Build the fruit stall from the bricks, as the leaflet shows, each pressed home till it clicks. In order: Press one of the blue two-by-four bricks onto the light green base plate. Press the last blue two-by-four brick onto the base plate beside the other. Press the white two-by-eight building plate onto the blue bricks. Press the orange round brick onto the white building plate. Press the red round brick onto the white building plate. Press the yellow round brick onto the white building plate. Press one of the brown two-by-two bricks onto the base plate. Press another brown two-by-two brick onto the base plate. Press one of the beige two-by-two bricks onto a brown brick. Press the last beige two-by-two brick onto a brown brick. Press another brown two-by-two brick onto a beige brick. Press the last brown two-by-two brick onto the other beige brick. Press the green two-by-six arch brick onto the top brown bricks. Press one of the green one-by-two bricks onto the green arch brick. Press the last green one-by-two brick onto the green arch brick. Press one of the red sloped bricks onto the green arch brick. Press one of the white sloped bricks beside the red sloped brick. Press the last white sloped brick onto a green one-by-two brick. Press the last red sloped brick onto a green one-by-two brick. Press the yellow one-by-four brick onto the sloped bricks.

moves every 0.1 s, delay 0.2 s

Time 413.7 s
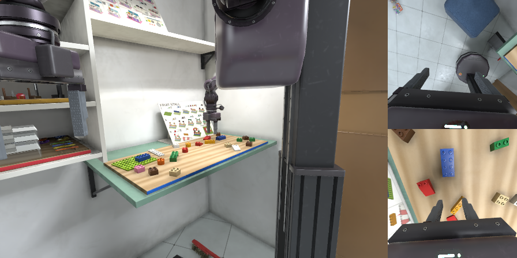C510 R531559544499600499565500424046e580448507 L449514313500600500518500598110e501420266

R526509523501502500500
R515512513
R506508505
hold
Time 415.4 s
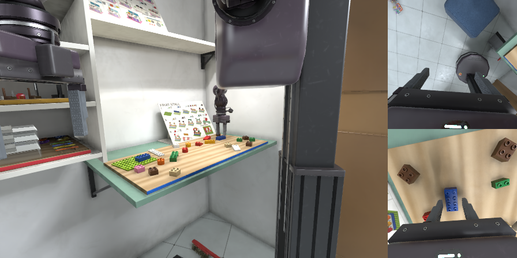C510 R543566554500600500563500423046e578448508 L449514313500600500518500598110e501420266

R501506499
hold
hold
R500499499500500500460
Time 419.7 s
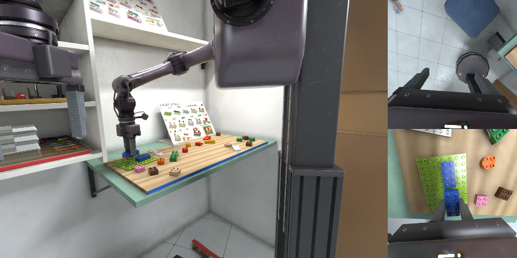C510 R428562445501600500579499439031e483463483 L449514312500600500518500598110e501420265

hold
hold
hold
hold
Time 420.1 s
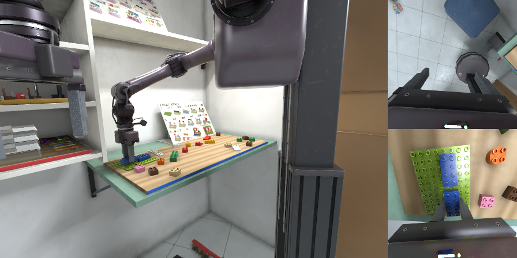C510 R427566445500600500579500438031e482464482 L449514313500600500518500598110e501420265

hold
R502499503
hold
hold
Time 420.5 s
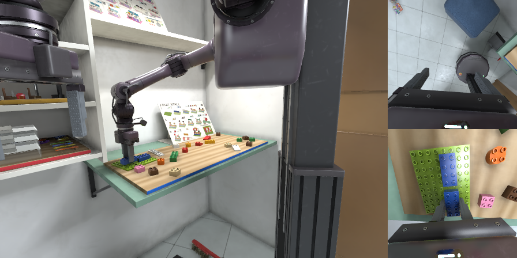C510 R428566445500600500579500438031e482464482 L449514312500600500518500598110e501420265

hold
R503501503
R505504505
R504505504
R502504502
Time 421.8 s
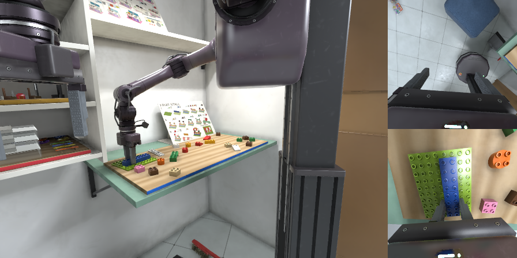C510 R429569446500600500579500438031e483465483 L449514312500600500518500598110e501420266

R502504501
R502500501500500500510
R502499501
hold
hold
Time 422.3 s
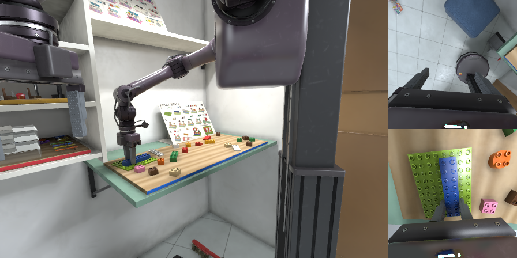C510 R429569446500600500579500438031e483465483 L449514312500600500518500598110e501420266

hold
hold
R501497500
R501487500
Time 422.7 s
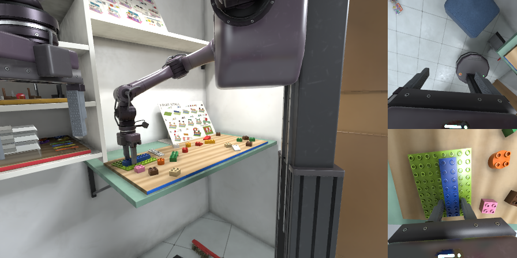C510 R429569447500600500579500438041e483465483 L449514312500600500518500598110e501420265

R502477503500498500505
R506476512500490500500
R511480523500480500500
R515488533500472500500
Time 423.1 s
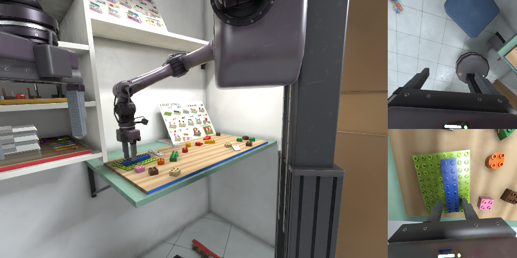C510 R429564447500600500580500439046e484462485 L449514312500600500518500598110e501420265

R517496539500467500500
R518500541500465500500e518486520
R518500540500464500500
R517500539500464500500
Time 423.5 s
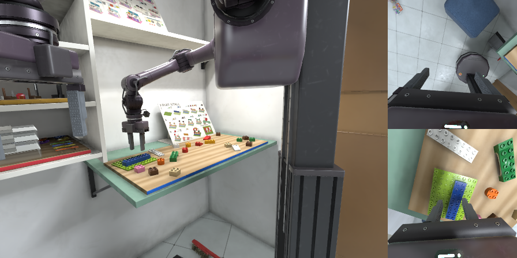C510 R436558462500600500598500482046e494454497 L449514313500600500518500598110e501420265

R518501539500465500500
R517502538500467500500
R515505534500470500500
R511510524500477500500
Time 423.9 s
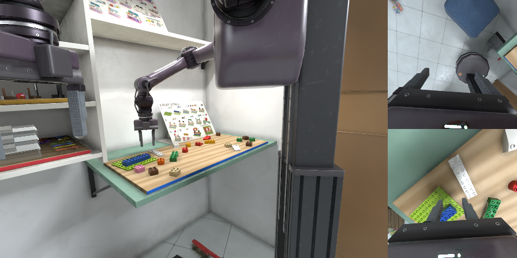C510 R443559480500600500594500535046e504451505 L449514312500600500518500598110e501420265

R507512515500486500500
R503508507501494500500
hold
R501499499500500500500
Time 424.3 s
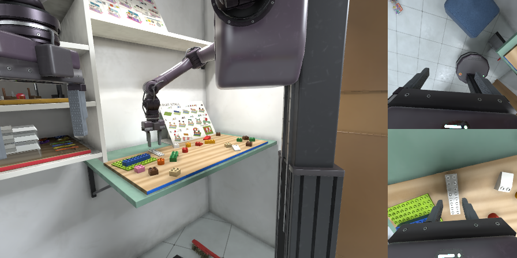C510 R447563490500600500579500561046e506451506 L449514313500600500518500598110e501420266

hold
R501501499
R502510498
R503518497
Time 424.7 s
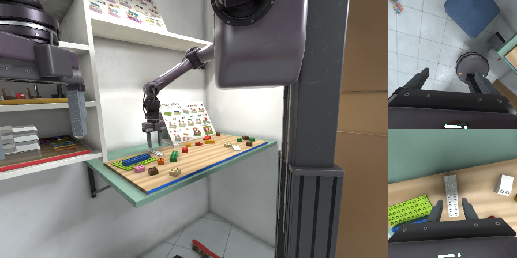C510 R447563489500600500579500562046e506451506 L449514313500600500518500598110e501420265

R502517498
R501513499
R501508500
R501503500
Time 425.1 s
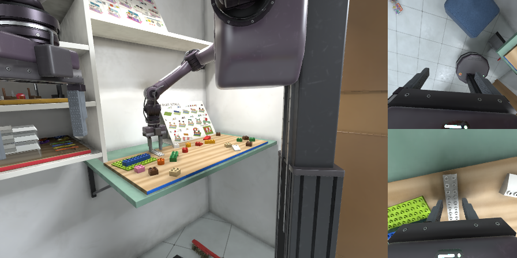C510 R447570488500600500579500561046e504455505 L449514313500600500518500598110e501420265

R501500500
R501500500500500500460
R501499500500500500460
R501499500500500500460
R501499500
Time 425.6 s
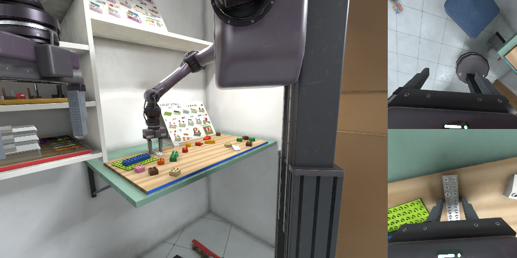C510 R447572489500600500579500561046e504456505 L449514313500600500518500598110e501420265

hold
R501499500500500500469
R501500500
hold
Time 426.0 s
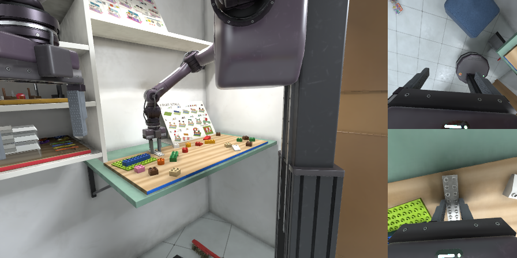C510 R447572489500600500579500561031e504456505 L449514313500600500518500598110e501420265

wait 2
R501489499500501500500e500492500
R500477496500504500500
R496471487500514500500
R493473477500524500500
R490482471500530500500
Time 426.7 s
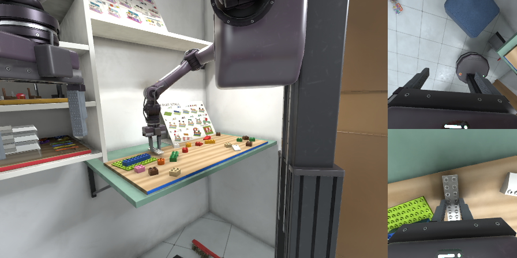C510 R447567488500600500581500559031e505453505 L449514313500600500518500598110e501420265

R488492469500533500500
R488497468500534500500
R489498468499534500500e480507485
R489498468499534500500e479507483
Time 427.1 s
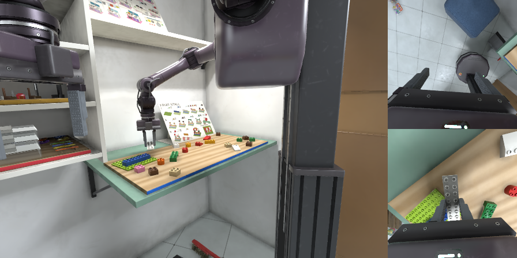C510 R442559474500600500599500513031e499454502 L449514313500600500518500598110e501420266

R489498469500533500500e480508482
R490500471500531500500
R491504475500528500500
R494508482500521500500
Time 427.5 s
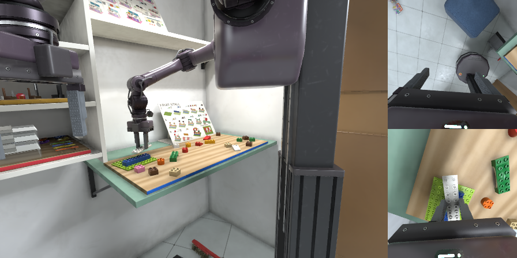C510 R436558460500600500593500463031e491457495 L449514312500600500518500598110e501420265

R497511489500513500500
R499507495
R501502499500501501500
hold
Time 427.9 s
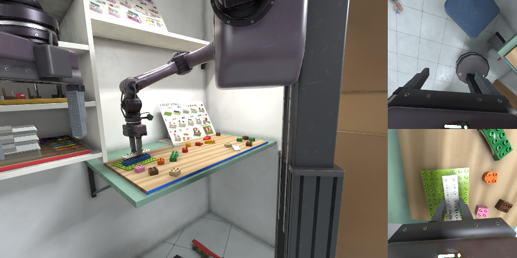C510 R434562453501600500580499440031e488461491 L449514312500600500518500598110e501420265

hold
R501502501
R501504502499500500500
R501504501
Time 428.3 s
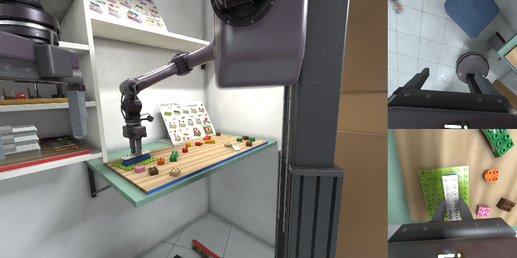C510 R433562453500600500579500439031e488461491 L449514312500600500518500598110e501420265

R501504500
R502505500
R501506501
R501509501
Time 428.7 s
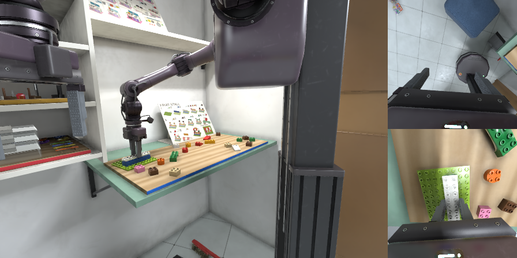C510 R433564453500600499579499439031e488462490 L449514312500600500518500598110e501420265

R501511501
R501512501
hold
hold
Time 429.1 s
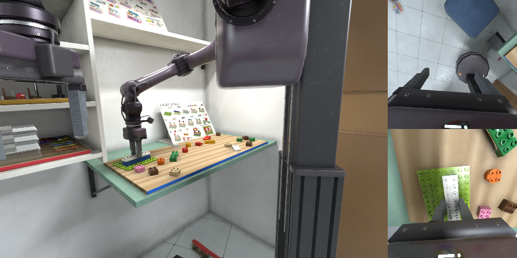C510 R433565453500600500579500439031e488462490 L450514312500600500518500598110e501420266

R502505501
R502500501500501500510
R502499501
R502499501500500500500
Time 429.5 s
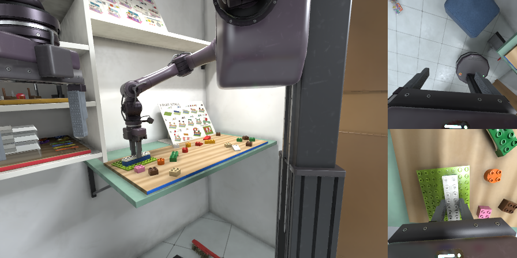C510 R433565453500600499579500439031e488462490 L449514312500600500518500598110e501420266

hold
R502498500
R501492500
R500487501
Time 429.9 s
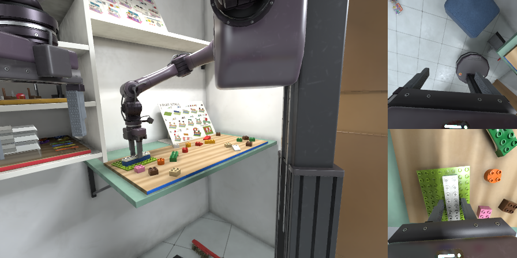C510 R433565453500600499579499439041e488462491 L449514312500600500518500598110e501420265

R501491501
hold
hold
R501499500500500500467
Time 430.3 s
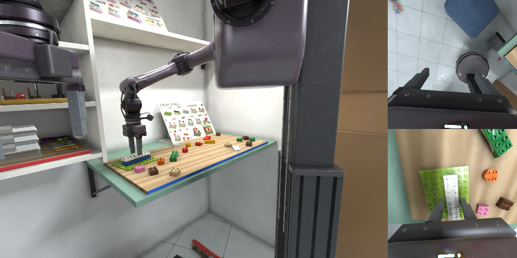C510 R433561453500600499579500439041e489461491 L449514312500600500518500598110e501420265

hold
hold
hold
hold
hold
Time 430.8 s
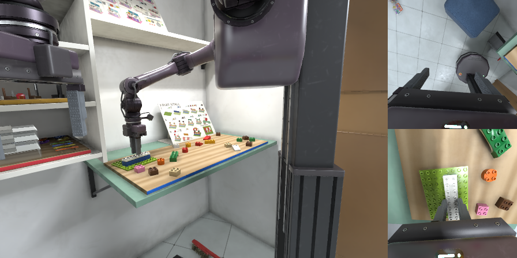C510 R433561453500600499579499439017e489461491 L449514312500600500518500598110e501420265

R501500501
R501502501
R501504501
R501508501
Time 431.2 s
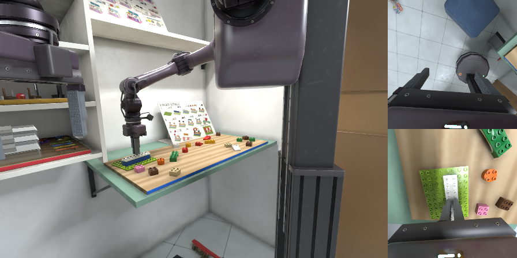C510 R433561453500600499579499439006e489461491 L449514312500600500518500598110e501420265

R502511501
R502514501
R502517501
R502518501
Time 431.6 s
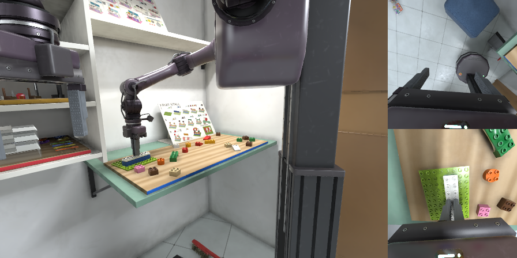C510 R433562453500600500579500439006e488462491 L450514312500600500518500598110e501420266

R502517501
R502511501e497501497
R503505501
R502504501
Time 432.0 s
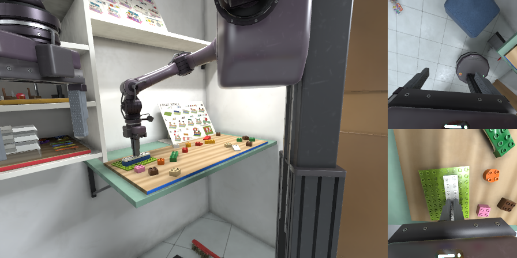C510 R433563453500600499579500439006e488462490 L450514312500600500518500598110e500420266

hold
hold
R502504500
hold
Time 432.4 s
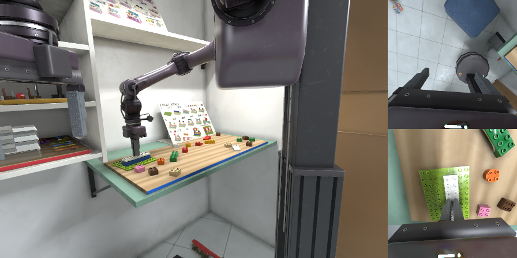C510 R433563453500600499579500439005e488461491 L449514312500600500518500598110e501420266

R502508500
R502512500
R502518500
R502522500
R503523501
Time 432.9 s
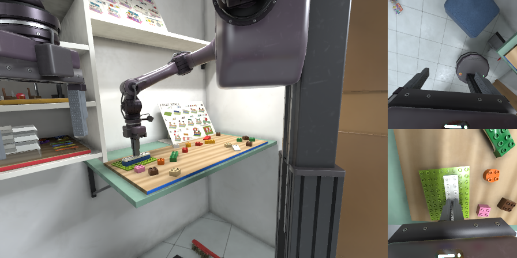C510 R433563453500600500579500439005e488461491 L450514312500600500518500598110e501420266

R503519501
R503511501
R503503501
R503501500500500500500
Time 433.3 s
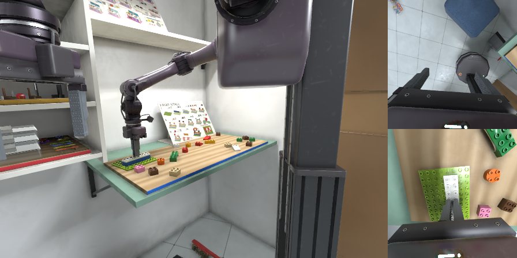C510 R433563453500600500579500439005e488461490 L450514312500600500518500598110e500420266

hold
hold
hold
R502497500
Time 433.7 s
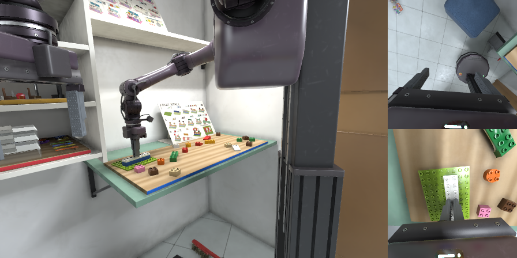C510 R433563453500600500579500439006e488461491 L449514312500600500518500598110e501420265

R504493500500499500540
R510488499500498500500
R520487498500497500500
R533492495500495500500
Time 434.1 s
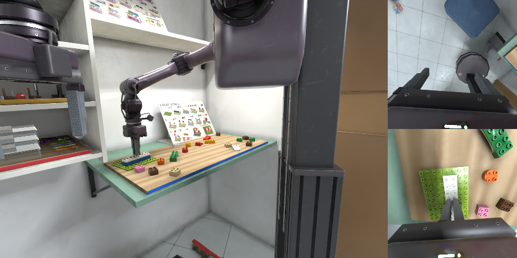C510 R434561453500600500580500440006e489461491 L449514312500600500518500598110e501420265

R544499493500494500500
R547504493500493500500e517500515
R543507494500493500500e514499512
R531510495500495500500e509503507
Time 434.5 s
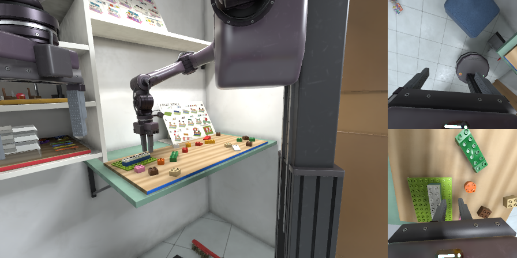C510 R452559450500600500585500447043e497459499 L449514312500600500518500598110e501420265

R518511497
R508507499499499499500
R503503500
R502501500500500500500
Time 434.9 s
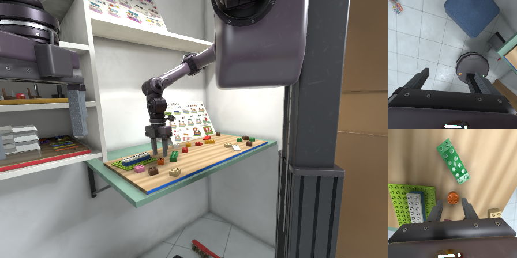C510 R461563448500600500587500451046e500460501 L449514312500600500518500598110e501420266

hold
R501499500
R500500501500501500500
R500503501500507500500
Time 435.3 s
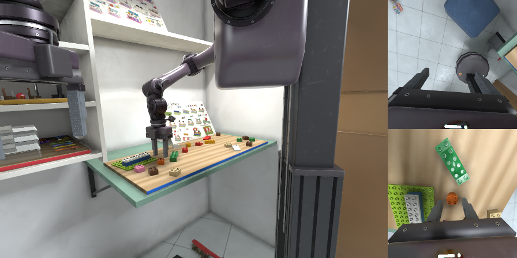C510 R462563448500600500587500451046e500461502 L449514312500600500518500598110e501420266

R501507500500512500500
R500511500500509500500
R501514500
R501512500
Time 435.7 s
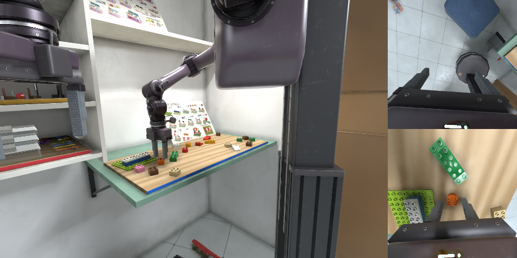C510 R461566448500600500581500442046e500462501 L449514312500600500518500598110e501420266

R501508500500500501500
hold
hold
hold
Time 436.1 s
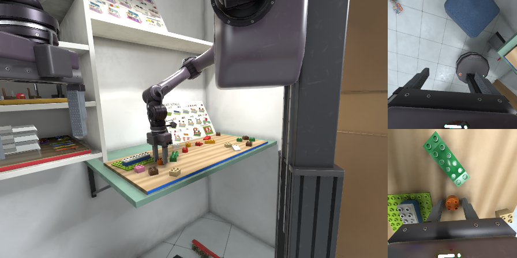C510 R461570448500600500581500441046e499465500 L449514312500600500518500598110e501420266

R501500500500500500460
R501500500500500500460
R501499501500500500460
R501499501
hold
R501500500500500500465
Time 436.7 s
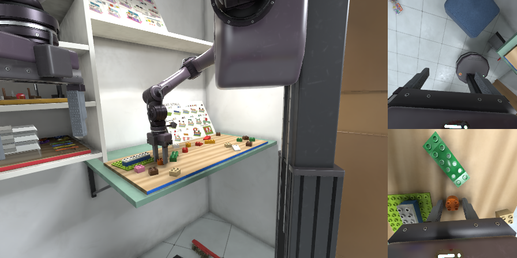C510 R461570448500600500581500441035e499465500 L449514312500600500518500598110e501420266

hold
hold
hold
R501501500
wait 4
R499489501
R495476504
